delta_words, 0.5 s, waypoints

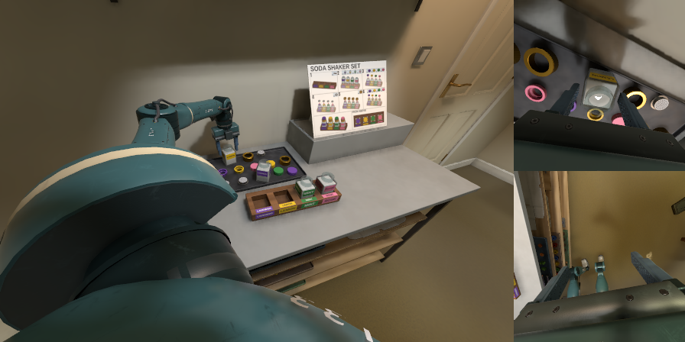R 522 233 26, 0 100 0, 59 0 -81, 110. L -134 439 677, 1 100 0, 87 -1 49, 70. Base. Head 54 40. Camera 513, 0 64 77, 100 0 0

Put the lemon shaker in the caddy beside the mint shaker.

R right 0 L down 11 tipaway 0 E499500
